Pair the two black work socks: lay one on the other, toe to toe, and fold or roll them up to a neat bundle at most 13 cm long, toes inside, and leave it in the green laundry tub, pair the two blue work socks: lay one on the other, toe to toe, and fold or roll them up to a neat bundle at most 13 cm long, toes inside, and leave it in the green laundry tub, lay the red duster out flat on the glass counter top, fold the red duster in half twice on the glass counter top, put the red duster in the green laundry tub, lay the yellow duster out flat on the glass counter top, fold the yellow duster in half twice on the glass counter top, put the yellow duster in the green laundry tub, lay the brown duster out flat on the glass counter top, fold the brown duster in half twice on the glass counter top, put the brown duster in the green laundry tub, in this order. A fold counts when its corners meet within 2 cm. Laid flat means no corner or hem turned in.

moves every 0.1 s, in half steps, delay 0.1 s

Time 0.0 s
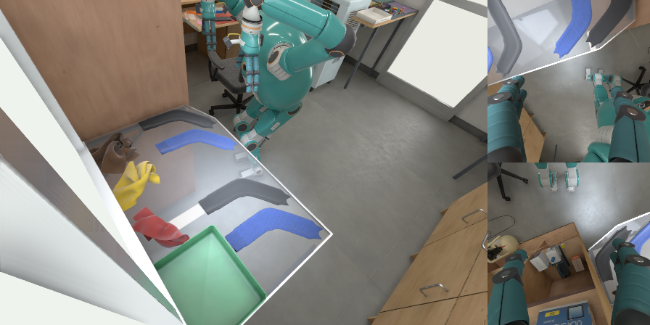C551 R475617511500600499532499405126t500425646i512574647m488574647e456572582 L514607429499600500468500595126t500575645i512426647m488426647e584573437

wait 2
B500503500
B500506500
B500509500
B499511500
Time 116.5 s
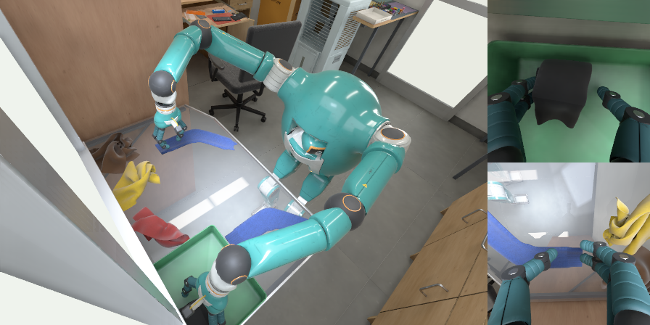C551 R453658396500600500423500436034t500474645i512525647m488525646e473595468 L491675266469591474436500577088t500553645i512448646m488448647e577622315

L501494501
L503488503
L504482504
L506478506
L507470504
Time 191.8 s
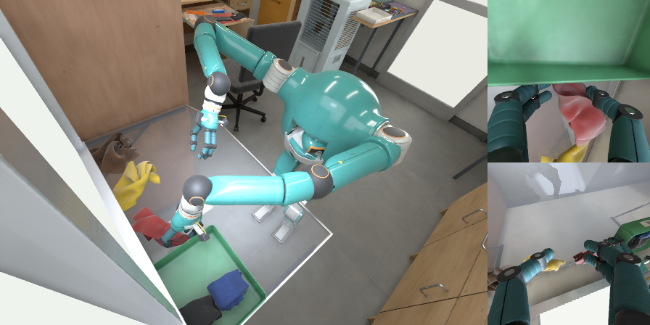C551 R478654383475582448561472426045t500468645i512531646m488531646e476598485 L472675313475596485429471436050t500534646i512467646m488467646e561620334

L500502500t500495500i500505500m500504500
L501502501t500495500i500505500m500504500
Lt500495500i500505500m500504500
L501502499t500495500i500505500m500504500
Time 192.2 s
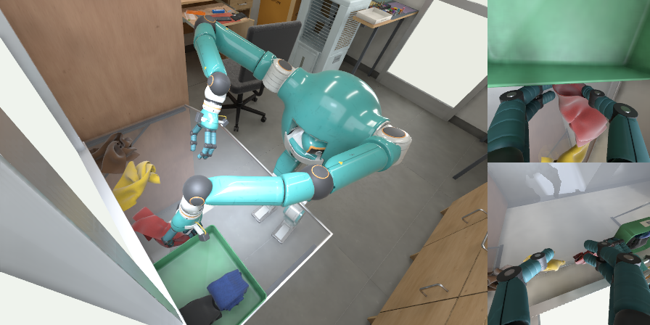C551 R478654383475582448561472426045t500468645i512531646m488531646e476598485 L473676313475596485429471436038t500528646i512473646m488472646e561620334

L500502500t500495500i500505500m500504500
L500502500t500495500i500504500m500504500
L501502501t500495500i500504500m500504500
L501504501t500495500i500504500m500504500
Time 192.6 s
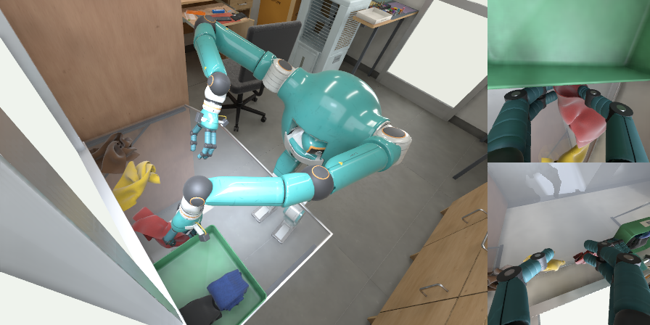C551 R478654383475582448561471426045t500468645i512531646m488531646e476598485 L473676313475596485429471436026t500521646i512479646m488477646e561620333

Lt500495500i500504500m500504500
Lt500495500i500504500m500504500
L500502500t500495500i500504500m500504500
Lt500495500i500504500m500504500
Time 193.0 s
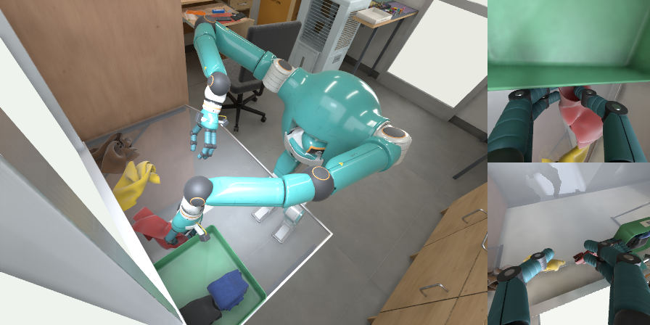C551 R478654383475582448561472426045t500468645i512531646m488531646e476598485 L473676313475596485429471436016t500515646i512483646m488481646e561620333

L500502500t500495500i500504500m500504500
L501502501t500495500i500504500m500504500
L501504501t500495500i500504500m500504500
Lt500495500i500504500m500504500
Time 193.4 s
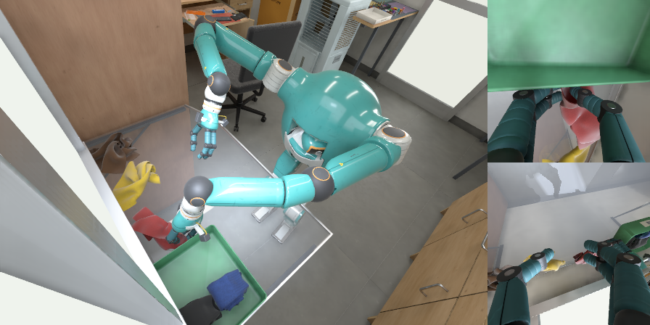C551 R478654383475582448561472426045t500468645i512531646m488531646e476598485 L473677313475596485429471436004t500509646i512489646m488486646e562620333

L500502500t500495500i500504500m500504500
Lt500495500i500504500m500504500
Lt500495500i500504500m500504500
Li500505500m500504500
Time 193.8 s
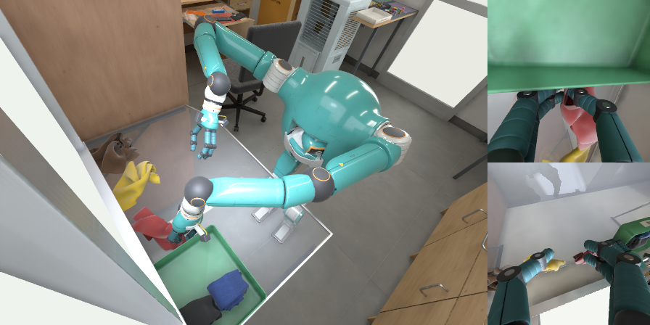C551 R478654383475582448561472426045t500468645i512531646m488531646e476598485 L473677313475596485429471436000t500504646i512492647m488491646e562621333

Lt500497499m500505500
Lt500498499i500506500m500505500
Li500504499m500506499
Li500502499m500507499
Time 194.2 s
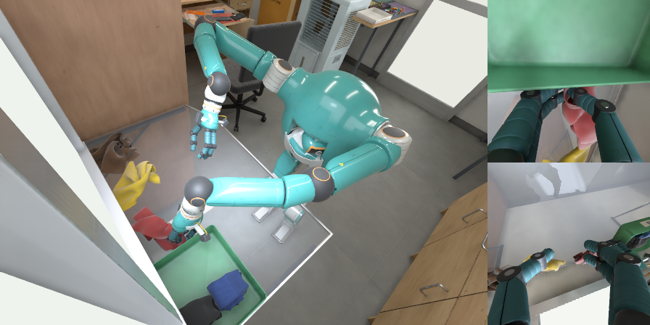C551 R478654383475582448561472426045t500468645i512531646m488531646e476598485 L473677313475596485429471436000t500505647i512494648m488493647e562620333

Lt500491496i500506497m500505498
Lt500483491i500513494m500511494
Lt500475485i500519490m500517490
L499498501t500474484i500521489m500519490
L499490504
L500478508
